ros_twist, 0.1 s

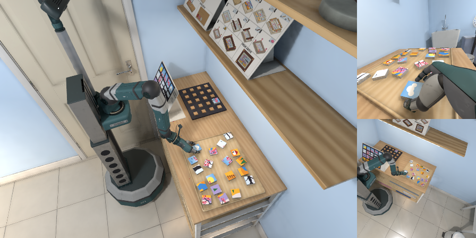R 484 -353 21, 75 2 -66, 2 -100 0, 36, tips 15 11 124, 15 82 126, 6 44 67. Base. Camera 162 -1058 1227, 19 62 -76, 93 -36 -6

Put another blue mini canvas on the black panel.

twist: {linear: {x: 0.000, y: 0.000, z: 0.000}, angular: {x: 0.00, y: 0.00, z: 0.00}}
gripper: {position: 0.037}
thumb: {thumb_x: 0.000, thumb_y: 0.000, thumb_z: 0.000}
index: {index_x: 0.000, index_y: 0.000, index_z: 0.000}
middle: {middle_x: 0.000, middle_y: -0.001, middle_z: 0.014}
cmd_vel: {linear: {x: 0.000, y: 0.000}, angular: {z: 0.00}}
